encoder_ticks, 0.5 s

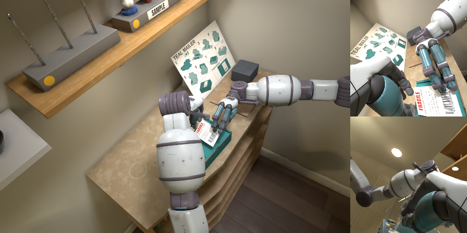R joints 81 40 -65 78 -13 68 87, 711 -36 1000, -22 87 -44, 0 45 89, 0, tips 22 49 154, 30 64 155, 5 66 153. L joints 83 22 -38 91 66 -86 -16, 796 10 1031, 1 -2 -100, -45 89 -2, 20, tips 21 -38 154, 29 -78 155, 6 -78 155. Torso joints 448. Base. Camera 381 412 1722, 54 -39 -74, -70 -70 -14
2974,2501,1310,2939,1904,2821,3039,0,22,49,154,30,64,155,5,66,153,2998,2300,1610,3084,2800,1069,1863,20,21,-38,154,29,-78,155,6,-78,155,448,0,0,2048

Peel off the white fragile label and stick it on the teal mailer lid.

2946,2488,1328,2905,1930,2853,3010,0,24,59,151,29,55,152,6,63,151,2998,2301,1610,3085,2800,1068,1864,20,21,-37,154,29,-78,155,6,-77,154,448,0,0,2048
